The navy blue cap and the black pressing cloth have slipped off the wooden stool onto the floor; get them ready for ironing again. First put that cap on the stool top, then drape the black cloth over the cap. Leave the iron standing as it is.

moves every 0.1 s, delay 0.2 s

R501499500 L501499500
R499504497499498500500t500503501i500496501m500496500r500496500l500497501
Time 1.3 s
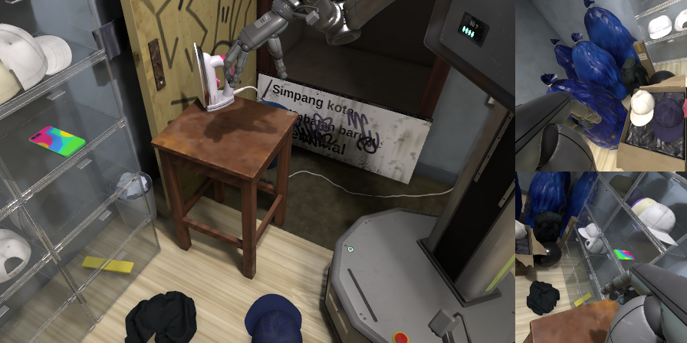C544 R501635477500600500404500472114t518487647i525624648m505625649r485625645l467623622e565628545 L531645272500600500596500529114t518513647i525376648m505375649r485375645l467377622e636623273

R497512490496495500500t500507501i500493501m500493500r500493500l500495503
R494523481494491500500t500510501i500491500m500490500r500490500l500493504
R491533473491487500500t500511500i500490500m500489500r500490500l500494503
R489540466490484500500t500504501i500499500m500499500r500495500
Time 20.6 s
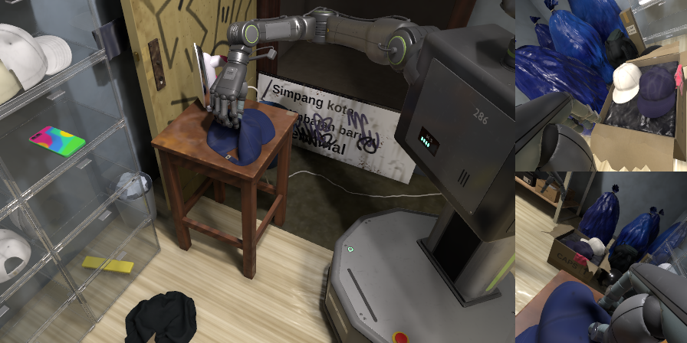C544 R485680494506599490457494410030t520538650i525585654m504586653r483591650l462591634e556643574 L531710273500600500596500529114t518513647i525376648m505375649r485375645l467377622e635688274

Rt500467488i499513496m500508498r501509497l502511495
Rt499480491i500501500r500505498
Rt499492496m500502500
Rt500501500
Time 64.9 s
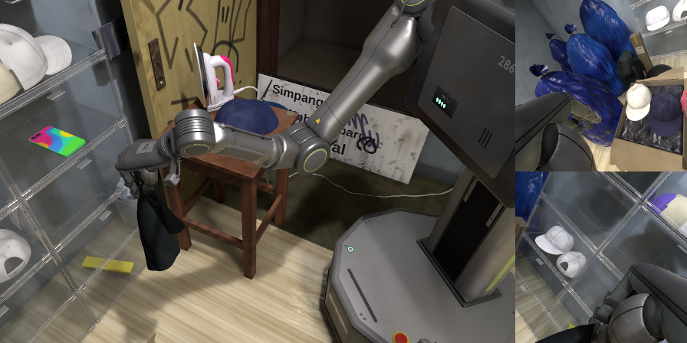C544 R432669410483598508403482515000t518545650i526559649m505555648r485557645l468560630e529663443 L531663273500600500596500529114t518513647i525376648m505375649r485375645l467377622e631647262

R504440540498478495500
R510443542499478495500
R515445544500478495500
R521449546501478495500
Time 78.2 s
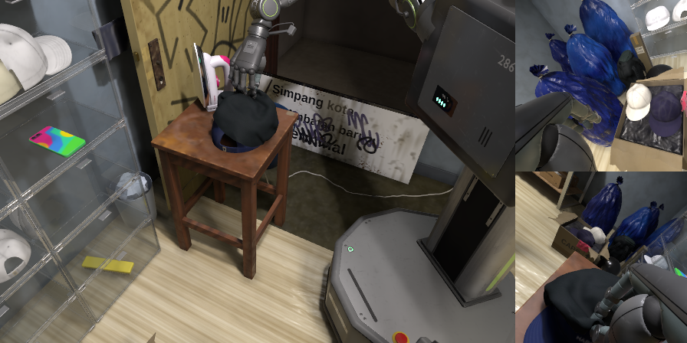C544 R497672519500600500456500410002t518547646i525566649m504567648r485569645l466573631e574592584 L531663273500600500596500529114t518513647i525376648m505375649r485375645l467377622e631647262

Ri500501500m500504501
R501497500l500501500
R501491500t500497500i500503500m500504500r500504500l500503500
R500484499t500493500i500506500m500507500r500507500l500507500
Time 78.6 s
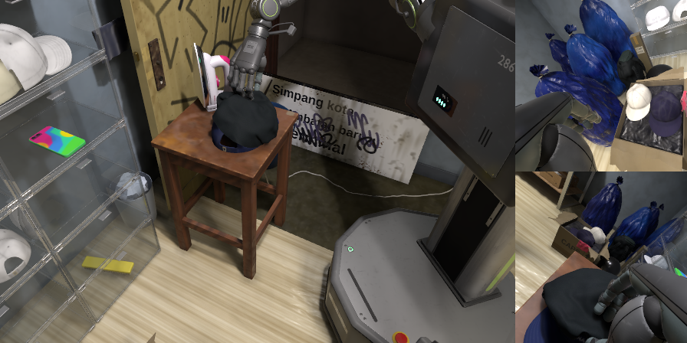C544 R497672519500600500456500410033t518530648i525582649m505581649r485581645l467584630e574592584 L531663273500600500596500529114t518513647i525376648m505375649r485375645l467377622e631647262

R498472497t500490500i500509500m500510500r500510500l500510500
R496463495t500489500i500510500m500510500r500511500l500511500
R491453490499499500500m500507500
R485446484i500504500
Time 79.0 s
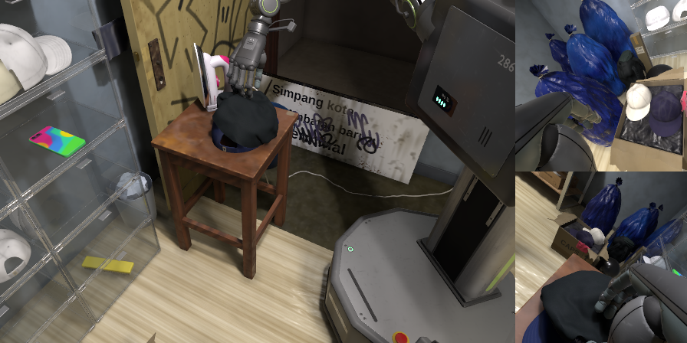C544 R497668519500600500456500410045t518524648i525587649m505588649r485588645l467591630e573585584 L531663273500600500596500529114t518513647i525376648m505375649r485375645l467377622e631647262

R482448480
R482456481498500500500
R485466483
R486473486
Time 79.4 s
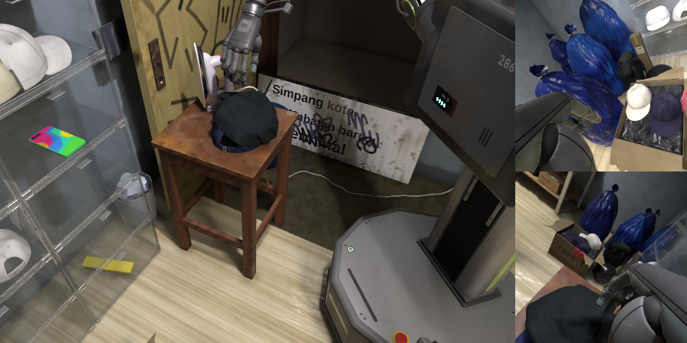C544 R492652514500600500457500410059t518517648i525594649m505594649r485595645l467598630e566563579 L531663273500600500596500529114t518513647i525376648m505375649r485375645l467377622e631647262

R486477486
R488481487
R492487491
hold
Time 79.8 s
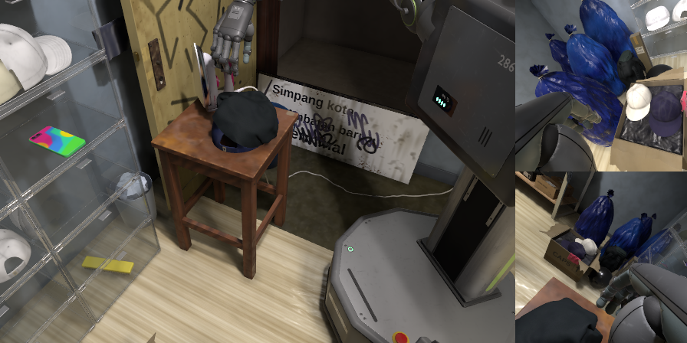C544 R487642509500600498457498410060t518517648i525594649m505594649r485595645l467598630e564574580 L531663273500600500596500529114t518513647i525376648m505375649r485375645l467377622e631647262

hold
hold
hold
hold
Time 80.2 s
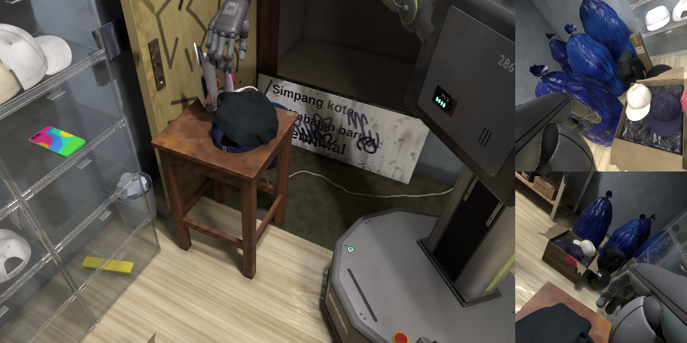C544 R485639506500600498456498410060t518517648i525594649m505594649r485595645l467598630e562581580 L531663273500600500596500529114t518513647i525376648m505375649r485375645l467377622e631647262

hold
hold
hold
hold
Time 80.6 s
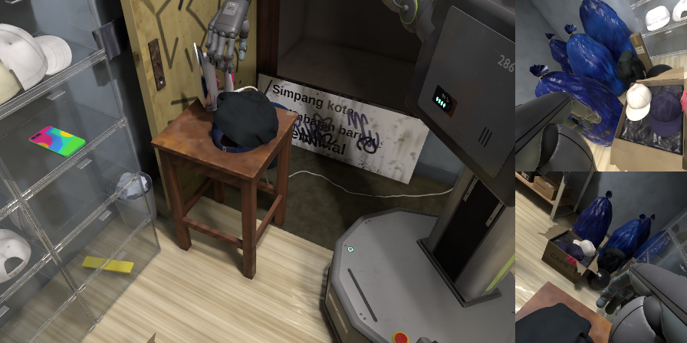C544 R485639506500600498456498410060t518517648i525594649m505594649r485595645l467598630e562581580 L531663273500600500596500529114t518513647i525376648m505375649r485375645l467377622e631647262

hold
hold
hold
hold
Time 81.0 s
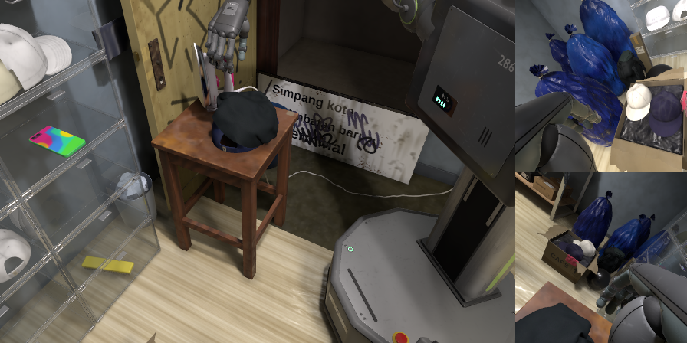C544 R485639506500600498456498410060t518517648i525594649m505594649r485595645l467598630e562581580 L531663273500600500596500529114t518513647i525376648m505375649r485375645l467377622e631647262

done
